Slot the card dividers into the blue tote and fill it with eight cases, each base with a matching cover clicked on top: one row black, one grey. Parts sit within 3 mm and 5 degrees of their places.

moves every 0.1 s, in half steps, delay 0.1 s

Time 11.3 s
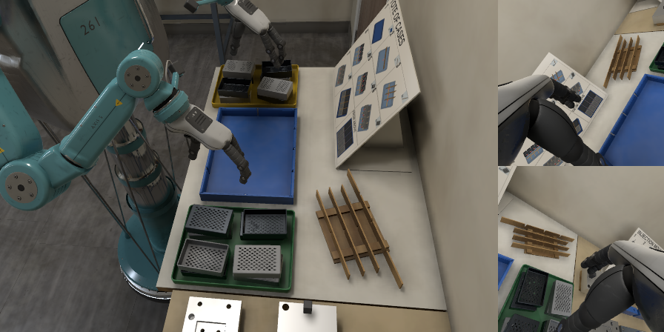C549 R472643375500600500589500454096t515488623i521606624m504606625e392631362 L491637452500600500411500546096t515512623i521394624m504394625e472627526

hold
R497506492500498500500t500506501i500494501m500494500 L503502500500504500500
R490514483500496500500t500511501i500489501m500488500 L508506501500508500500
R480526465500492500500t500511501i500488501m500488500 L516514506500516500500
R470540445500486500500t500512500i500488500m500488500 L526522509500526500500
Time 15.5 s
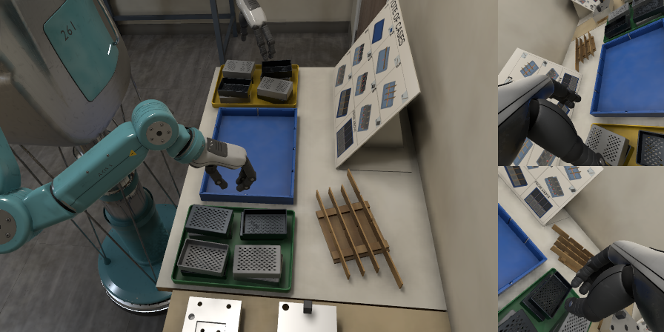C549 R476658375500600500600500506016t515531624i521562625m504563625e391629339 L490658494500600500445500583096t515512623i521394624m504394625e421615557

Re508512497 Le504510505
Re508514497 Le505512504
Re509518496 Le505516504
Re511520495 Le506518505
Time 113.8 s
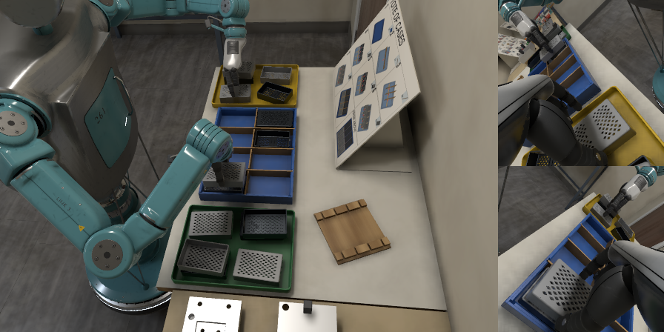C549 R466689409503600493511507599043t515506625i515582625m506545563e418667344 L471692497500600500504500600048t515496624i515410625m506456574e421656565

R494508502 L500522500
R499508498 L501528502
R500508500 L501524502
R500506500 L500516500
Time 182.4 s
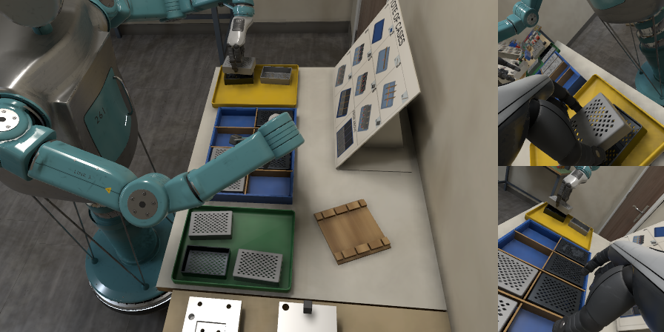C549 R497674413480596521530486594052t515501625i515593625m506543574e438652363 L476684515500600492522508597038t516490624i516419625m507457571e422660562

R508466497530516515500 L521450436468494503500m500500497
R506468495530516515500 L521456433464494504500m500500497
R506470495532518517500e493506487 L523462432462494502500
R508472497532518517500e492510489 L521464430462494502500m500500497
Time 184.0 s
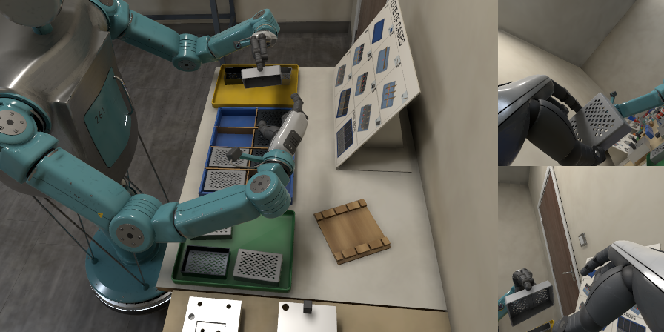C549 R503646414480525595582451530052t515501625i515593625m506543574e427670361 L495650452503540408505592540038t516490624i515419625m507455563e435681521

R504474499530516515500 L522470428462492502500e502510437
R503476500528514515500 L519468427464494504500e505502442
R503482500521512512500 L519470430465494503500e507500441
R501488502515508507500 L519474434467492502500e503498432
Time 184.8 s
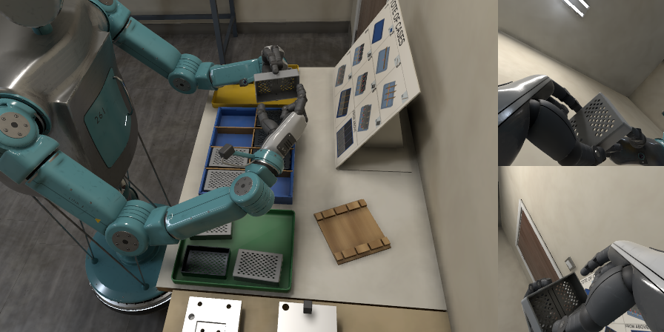C549 R504639414490500599590457509052t515501625i515593625m506543574e422677363 L502638428510500401500600500038t516490624i515419625m507455563e436681498

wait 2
Rt500502500i500497500
R500500503t500508500i500492500
Rt500501500i500499500 Lt500489499
Rt500505500i500495500m500500499
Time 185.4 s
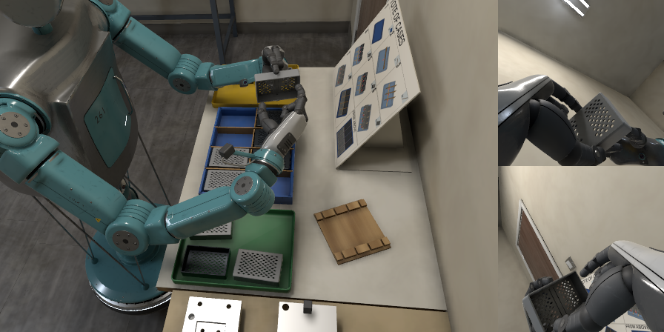C549 R504639415490500599590457509045t516506625i515587625m506543574e422678364 L502638428510500401500600500038t516490624i515419625m507455563e437681498

Rm500501500
hold
Rt500503500i500496500
R500500503t500503500
R498502511t500499500i500499500
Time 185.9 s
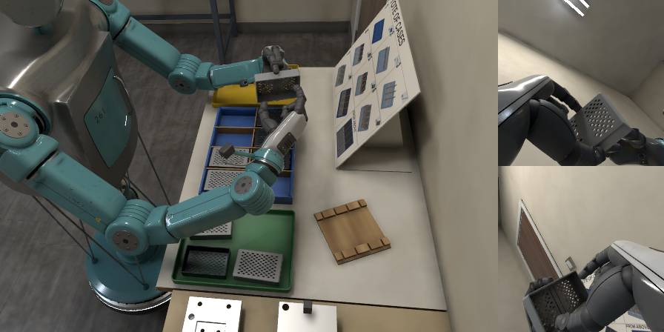C549 R504639415490500599590457509040t515508625i515584625m506544574e422678364 L502638428510501401500600500038t515490624i515419625m507455563e437681498

R496502522501500502500t500503500i500496500m500500499
R497502530t500501500i500499500m500499500
R498502531i500498500
R498502524t500501500i500501500
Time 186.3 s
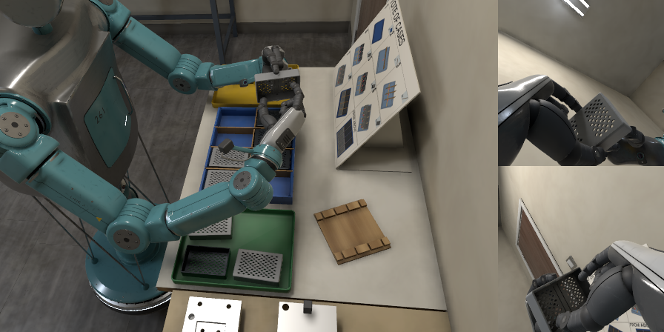C549 R503639419490500599590457509037t515510625i515581625m506544574e421679366 L502638428510501401500600500038t515490624i515419625m507455563e437681498

R498500514
R499500506
Ri500501500
hold
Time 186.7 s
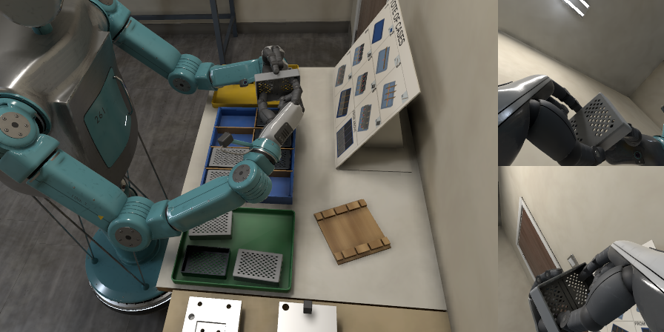C549 R503639422490500599590457509037t515511625i515582625m506543574e421679367 L502638428510501401500600500038t515490624i515419625m507455563e437681498

hold
Rt500492500i502506500m499497499
Ri502504501
hold
Rt500496500i503502501m500497499
Rt500494499i503503500
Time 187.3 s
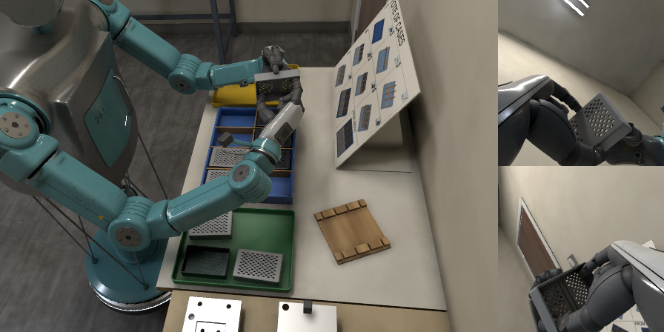C549 R503639422490500599590457509043t515505625i517586626m506540573e421679367 L502638428510501401500600501038t515490624i515419625m507455563e437681498

Rt500493499i503504500m500497499
Rm500498500
Ri502503500
Rt501493499i503504500m500499501
Ri503505500m500499501
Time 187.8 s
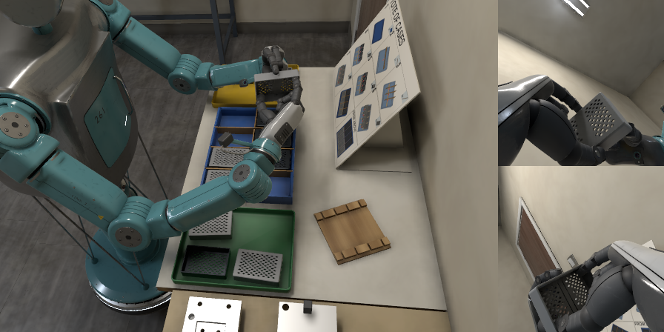C549 R503639422490500599590457509043t515505625i521588627m506537573e421679367 L502638428510501401500600501038t516490624i516419625m507455563e436681498

Ri502506499
Rt500491499i500506499m500499501
Rt500492499i498506499m500499501 Lt499491500i500508500
L500500497t500497500i500503500
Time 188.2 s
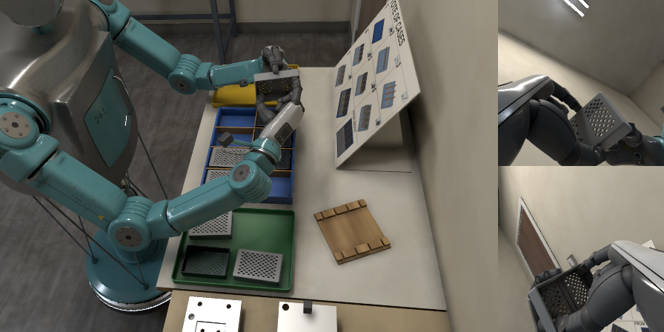C549 R503639422490499599590457509042t516505624i522589627m506535575e421679367 L502638428510500401500600500038t516490624i516419625m507455563e436681498

Lt500501500i500499500
Lt500501500i500499500
Lt499502500i500498500
Lt499502500i500498500
L500500500t499505500i500494500m500500502
L500500507t500507500i500491500m500501506
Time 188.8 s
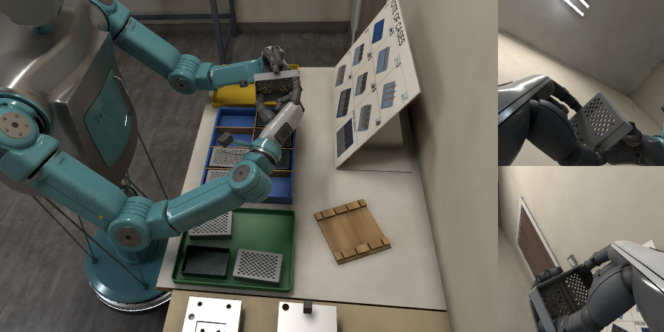C549 R503639422490500599590457509042t516505624i520589627m506535575e421679367 L502638427510501401500600500043t515494624i516416625m507455563e437681498

L498500518t500505500i500493500m500502507
R500500497 L497502537t500502500m500501507
R501500494 L494502553m500500506
R498506494493500500500 L495508565508496504500
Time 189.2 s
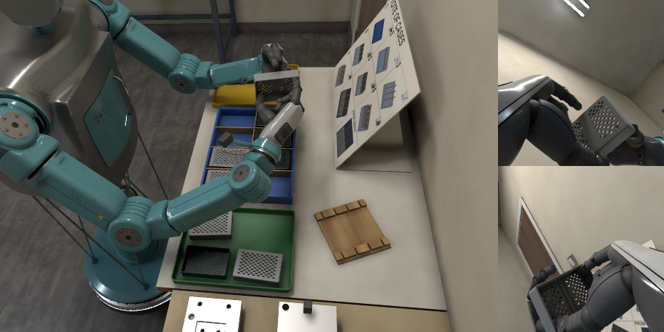C549 R503639422490500599590457509042t516505624i520589627m506535575e421679367 L502638433510501401500600501051t515499624i515408626m507457571e435682502

R492512496484498499500 L497516568516494508500
R484520504477498499500 L498522566521490512500
R477526516470498499500e492490461 L500528559526488516500e480504586
R475528520464498498500 L501532556529488516500e482496592
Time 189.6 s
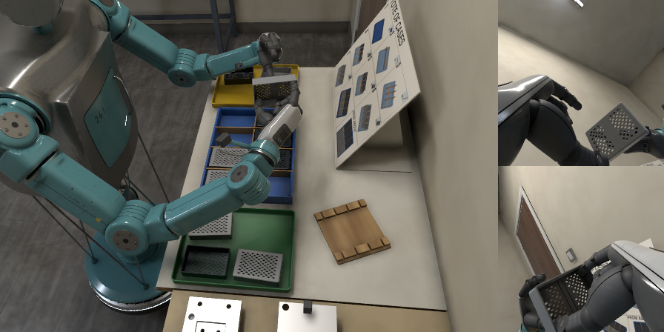C549 R501643422489512599590459515042t516505624i520589627m506535575e420678361 L501643447516514402492599513051t515499624i515408626m507457574e431685518

R475528520462498498500 L501532556529488516500
R474532521463498500500 L502530555529486516500
R475532523464498498500 L501530553530486515500
R475530523463500497500 L501530553530488515500
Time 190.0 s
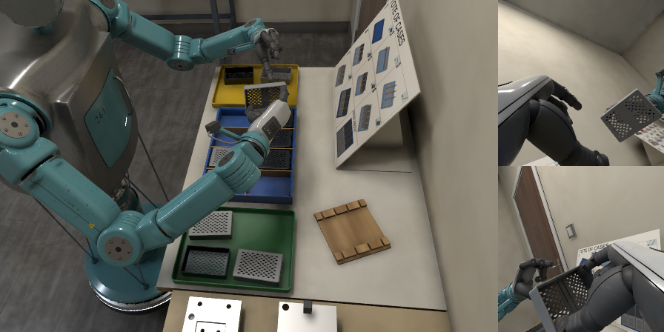C549 R495651427488539591589463527042t516505624i520589627m506535575e419675354 L502650459522537410478592533051t515499624i515408626m507457574e427681536

R475530523463500497500 L503530552529488516500
R473532524463500497500 L504530554529486516500
R473532524463502497500 L501532553530486515500
R473532524463502497500 L503532552530486515500
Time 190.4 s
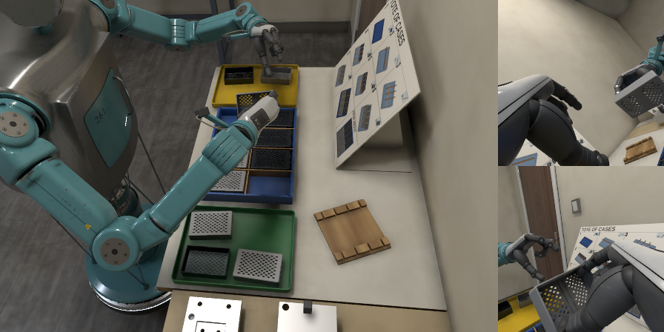C549 R489659431490563577588470536042t516505624i520589627m506535575e420671350 L502658471524559423463579549051t515499624i515408626m507457574e423673551

R475532523463502497500 L503532552529488516500
R473534524463504497500 L504532554529488516500e491448549
R473532524463506497500 L503532552530486518500e493448542
R474532526464506498500 L503530552532486517500e495454533
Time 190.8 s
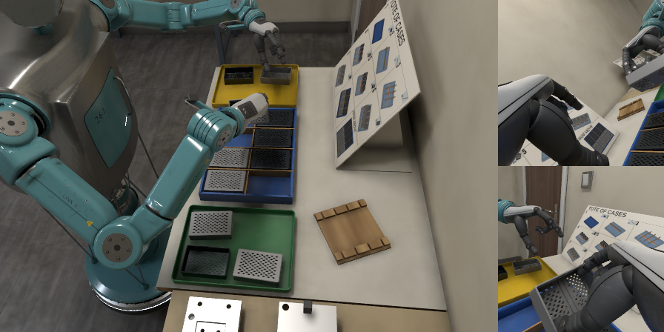C549 R484667435493581558589478541042t516505624i520589627m506535575e423668351 L503666483523577440449562560051t515499624i515408626m507457574e421663561

R474534526463506500500 L505532551530486515500
R474540526462508498500 L506534553529488516500
R474540526463508497500 L505532551529488516500
R474544526464508498500 L505532551530486515500
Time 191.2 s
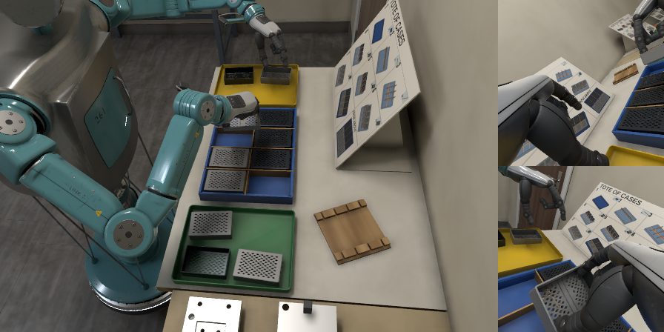C549 R478675440497594533591488540042t516505624i520589627m506535575e428666357 L504673495517590460437541566051t515499624i515408626m507457574e421656565

R474546526464508498500 L505534551532486517500
R476546525466508500500 L505540551530486518500
R478544521468508501500 L506544550529486516500
R484536516477506499500 L505548548528488515500
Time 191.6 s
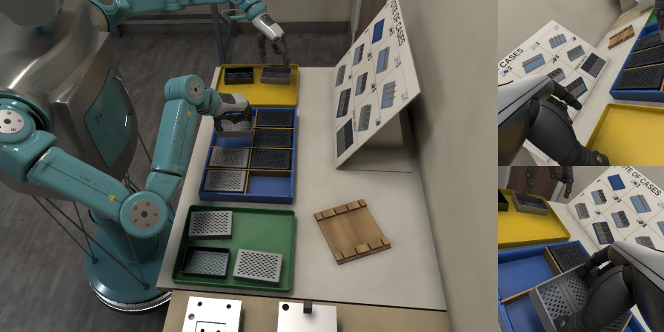C549 R473685444499600509593497536042t516505624i520589627m506535575e432665367 L504682507508598483426518565051t515499624i515408626m507457574e422653566

R490522510487502499500 L505548541525490511500
R495510504 L503540528519492509500
L501526514511496505500
R500500500500500500500 L500512507504498502500
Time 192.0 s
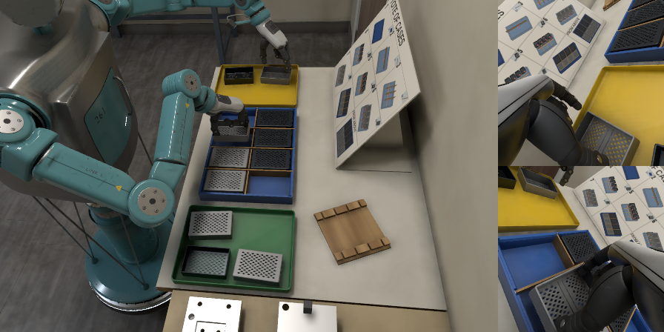C549 R471690446500600500594500535042t516505624i520589627m506535575e433666369 L505691515501600499421501561051t515499624i515408626m507457574e423653565

hold
hold
hold
R500506500 Lt500494500i500505500
R500514500501500502500 Li500510500
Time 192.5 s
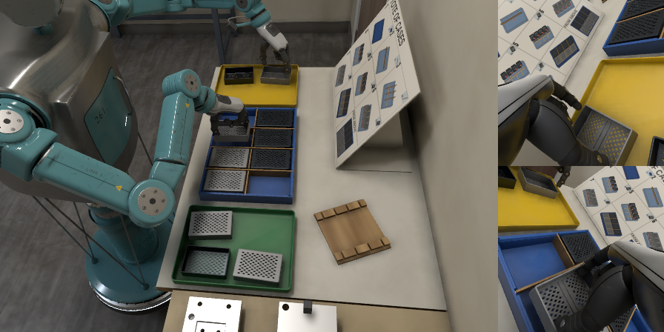C549 R471690446500600500594500535042t516505624i520589627m506535575e433666369 L505692516500600500421500561051t515499624i515408626m507457574e423653565

R500526500501500504500 Lt500494500i500505500
R500534500501498504500 Lt500495500i500504500
R500534500 Lt500498500
R500528500 L501502502t500495500i500506500m500500499
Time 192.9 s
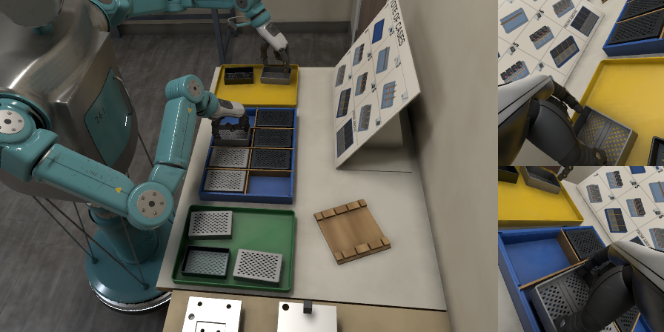C549 R471696446497600500593502536042t516505624i520589627m506535575e431669369 L505692516500600500421500561040t515492624i516416626m507457574e423653565

R500520500 L500510503t500500501i499500500m500500501
R500512500 L500518503t500495500i500504500m499500500
L501526504t500499500i500499500m500500501
R500502500 L500530503500502500500
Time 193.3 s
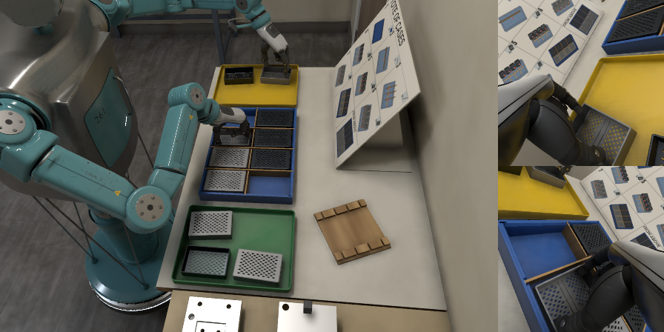C549 R471699446498600501593502536042t516505624i520589627m506535575e430670369 L505694517500600500421500561036t515489625i515419626m506457574e423654565

L501524502
L500516500
L500508500
hold
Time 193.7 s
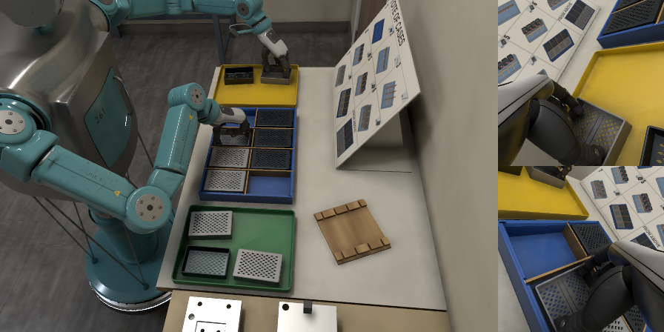C549 R471699446498600501593502536043t516504624i520589627m506535575e430670368 L505699517500600500421500562036t515488624i515418626m507457574e422655564

hold
Lt500508500i502494500m499503499
Li502496500
Li502496500
Lt500504500i503499501m500503499
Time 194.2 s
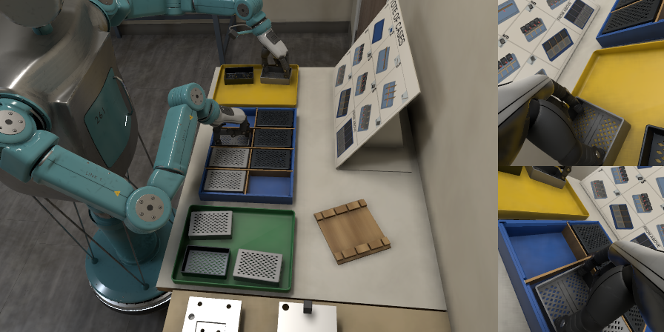C549 R471699446498600501593502536043t516504624i520589627m506535575e430670368 L505699517500600500421500562043t515495624i517414626m506459574e422655564

Lt500502500
Li503499501m500503499
Lt500502500i503497500
Li503495500m500502500
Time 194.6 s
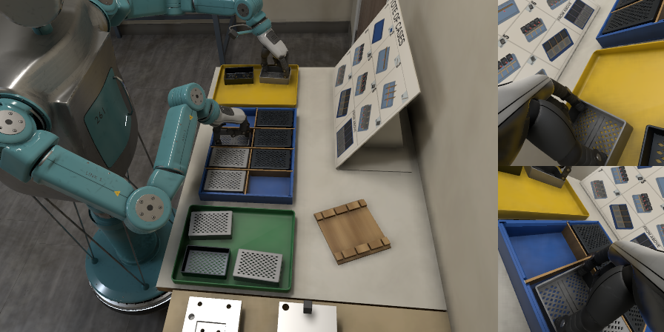C549 R471699446498600501593502536043t516504624i520589627m506535575e430670368 L505699517500600500421500562044t515497624i520413627m506462573e422655564

Lt501503500i502494500
Li501494499m500501501
Lt501504499i499494499m500501501
Li498494499
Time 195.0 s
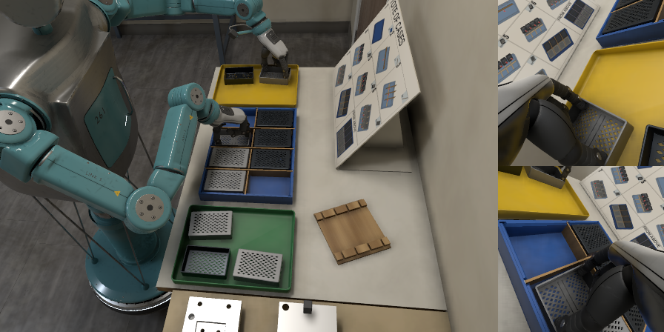C549 R471699446498600501593502536043t516504624i520589627m506535575e430670368 L505699517500600500421500562043t516496625i522412627m506464573e422655564

Rt499502500i495503498m501509499
Rt499504500i495497498 L500496500
Ri496494499m500507500 L500488500
Rt499504500i498495500 L499470498
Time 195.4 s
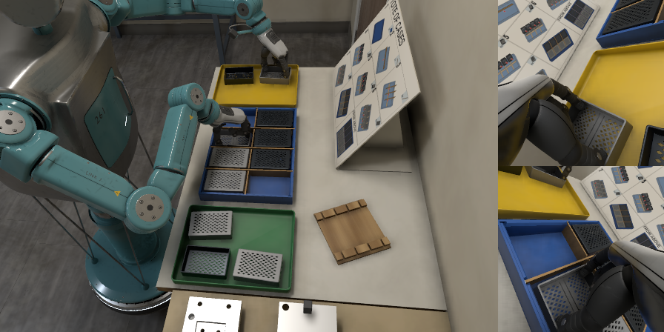C549 R471699446497600501593502536042t516508624i516586625m506543574e430670368 L505698517500600500421500562042t516495624i520411627m506464574e423655564

Rt500501500i500498500 L494452492
Rt500506500i500495500m500500499 L485446476500498500500
R500498500t500499500i500499500m501500500 L474446457
R500492500t500504500i500496500m500500499 L463462438501498502500
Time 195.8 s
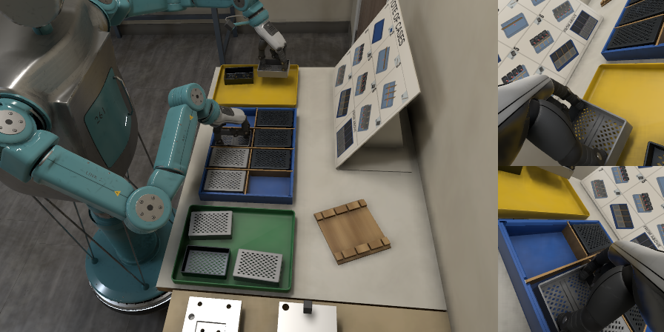C549 R471699446497600501593502536036t515511624i515581625m506544574e430670368 L502687512501600500421501561042t516495624i520411627m506464574e423652565

R500484500t499500500i500501500m500500501 L455478424501496502500
R499470496500498500500t500501500 L450492417
R499458488500494500500 L448498417500498500500
R495456472500486500500e505474467 L448500417498496501500e518514477
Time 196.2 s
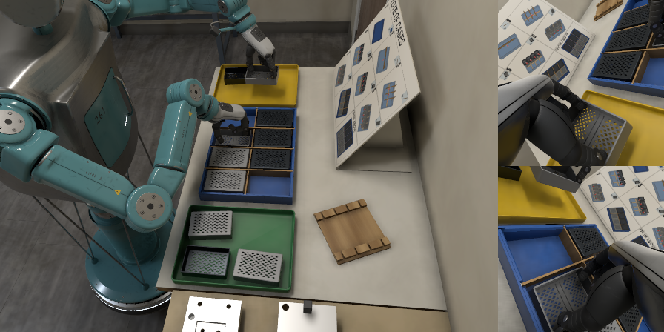C549 R471693445498600501593502538036t515512624i515582625m506544575e431668368 L491684495500600501419500559042t516495624i520411627m506464574e426654562

R492458454500478500500e496472444 L449500416
R488470439500470500500e483478428 L449502416500498500500
R488484432500466500500e472484419 L449506419500498500500
R487494431500466500500 L452514423500496500500
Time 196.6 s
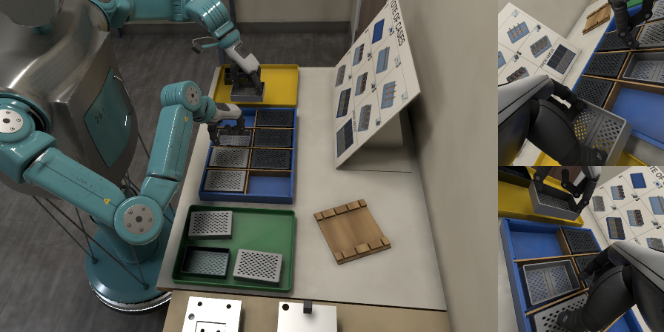C549 R469687433498600500583501556036t515512624i515582625m506544575e428663353 L480685477500600500418500557042t516495624i520411627m506464574e432659554

R487498431500466500500 L458522432
R486500429500466500500 L471522452
R486500429501464502500 L483518473
R487500431501464502500 L493510487
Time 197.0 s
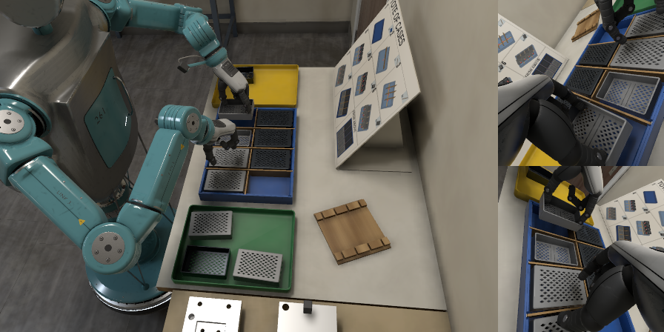C549 R466686417498600500566501575036t515512624i515582625m506544575e419659338 L474689466500600500417500556042t517495624i520411627m506464574e435665546

R489500429500466500500 L498504497
R489502429500466500500
R487500431500464500500
R487500431500464500500
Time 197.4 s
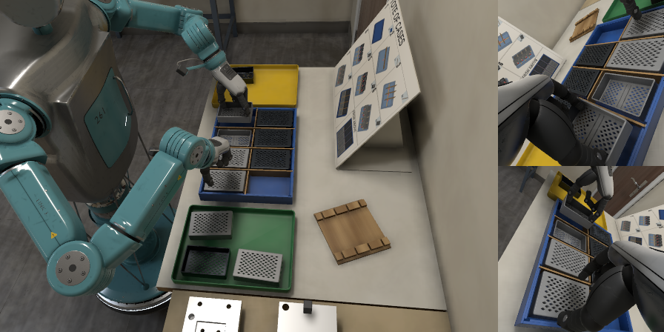C549 R463686402499600500544500590036t515512624i515582625m506544575e409655328 L473690465500600500417500556042t517495624i520411627m506464574e435665546

R486502429500464500500
R487506428500464500500
R489510429499466498500 L500500500500498500500
R488518435499468498500
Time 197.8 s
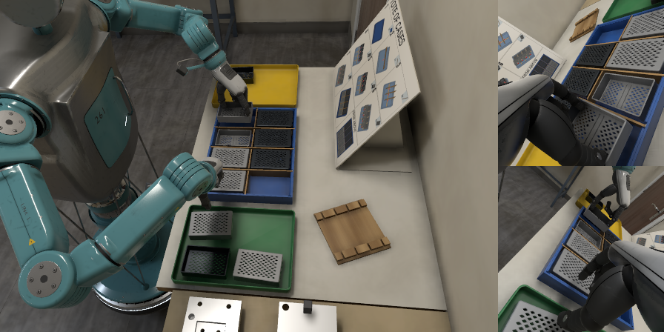C549 R461687387500600500519500598036t515512624i515582625m506544575e402652322 L474690466500600500417500556042t517495624i520411627m506464574e435665546

R488524442500470500500
R492522459500478500500
R496518478498488501500
R499508491
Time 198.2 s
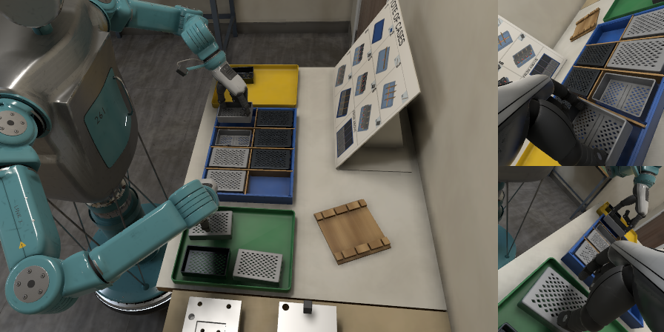C549 R459692378500600500503500600036t515512624i515582625m506544575e400652321 L473690465500600500417500555042t517495624i520411627m506464574e435665546

hold
R500500500
hold
Rt500497500i500503500
Rt500492500i500508500 L500506500498502501500
Ri500507500 L500514500
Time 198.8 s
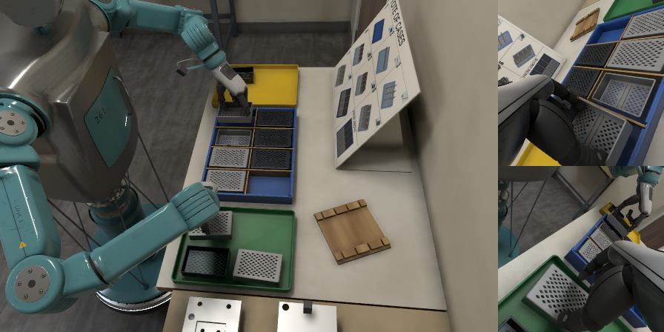C549 R459692377499600500503500600038t515511624i515584625m506544575e400652321 L473690465500600500417500556042t517495624i520411627m506464574e435666546

L500524500498500504500
L500532500
R497502500 L500534500
R494504499 L500530500500502500500
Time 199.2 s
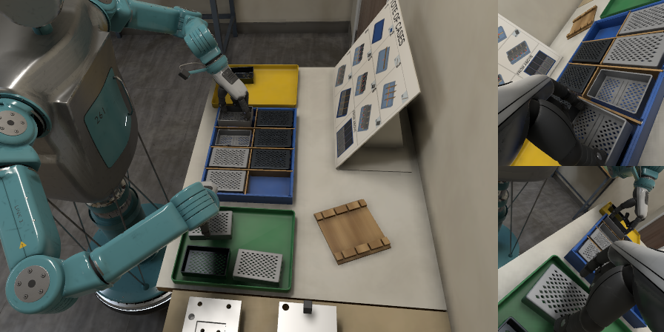C549 R459692377500600500503500600048t515504624i515589625m506544575e400652321 L473695465498600499417499556042t517495624i520411627m506464574e433668547

R490510500 L500520500
R484516499 L500512500
R484522499
R490522500
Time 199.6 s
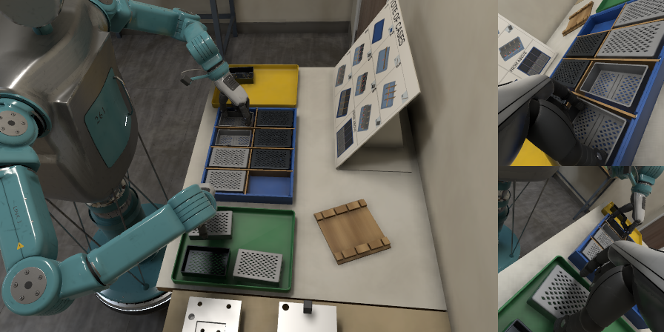C549 R456695377500600500503500600048t515504624i515589625m506544575e397653320 L473699465498600499418499557042t517495624i520411627m506464574e432669547

R496520501 Lt497504500i501497500m500501502
R500512500 Lt498505500i502496500
R500506500 Lt498507500i502495500
Lt500509499i502494499
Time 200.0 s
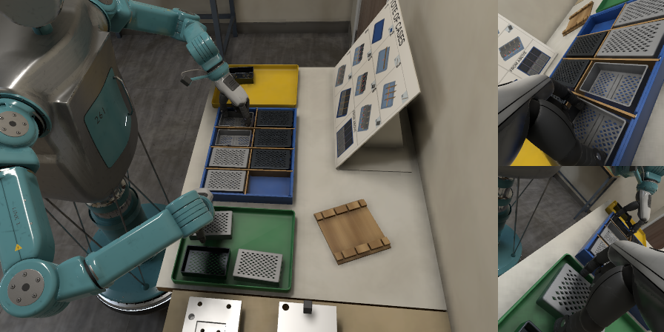C549 R455698377500600500503500600048t515504624i515589625m506544575e396654320 L473699465498600499418499557042t515495625i521411627m506465576e432669547

hold
Li500494499
Rt500503500i500498500 Lt500499500i493496499m500491499
Rt500505500i500495500 Lt500497500i493502499
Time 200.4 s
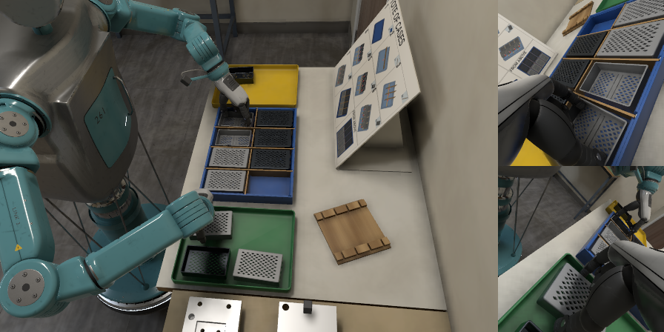C549 R455698377500600500503500600047t515504624i515589625m506544575e396654320 L473699465498600499418499557043t515495625i520411627m506464575e432669547

Rt500505500 Li495506499
Rt500505500i500495500 Lt500497500
Rt500502500i500498500m500500499 Lt500497499i500501499
Rt500506500i500494500m500500497 Lt500497500i500502500
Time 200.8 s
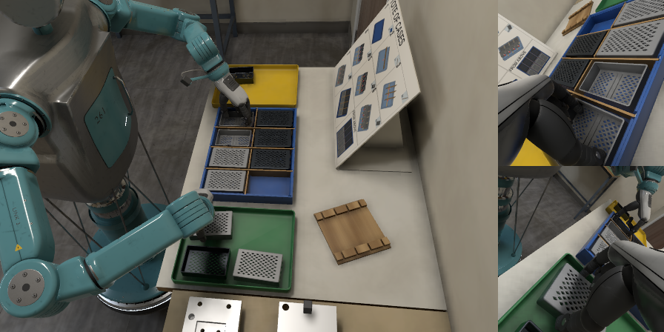C549 R455698377499600500503500600043t515507624i515586625m506544574e396654320 L473699465498600499418499557040t515491624i515416626m506457575e432669547

Rt501510500i501490500 Lt500497500i500501500
Rm500500497 Lt500497500i500505500m500500499
Rt501511500i501489500m500500497 Lt500499500i500501500
Rm500500497 Lt500498500i500502500
Rm500500497 Lt499500500i500499500
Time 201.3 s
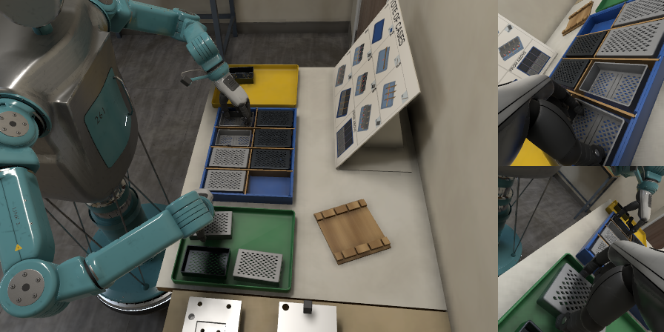C549 R455698377500600500503500600041t515508625i516585626m506544570e396654320 L473699465498600499418499557036t515489624i515419626m506457574e432669547

R500496500t500511499m500500497 L500494500t499500500
R500492500 L501484502t500501500
R500476500m500500497 L499470506
R501460504 L499458516500504500500
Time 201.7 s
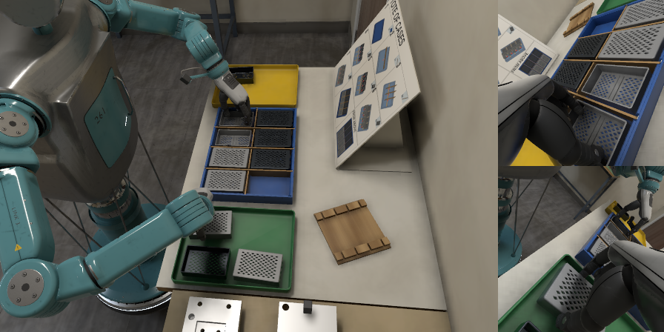C549 R455696377499600500503500600041t515509624i516585626m506544567e396653320 L473696466498600499418499557036t515489624i515418626m506457574e432668547

R505448521m500500497 L502452538500510500500
R509446540e534488510 L502458560500516500500
R515456566498502501500 L502472582499520498500
R517470586m500501498 L502484595500522500500
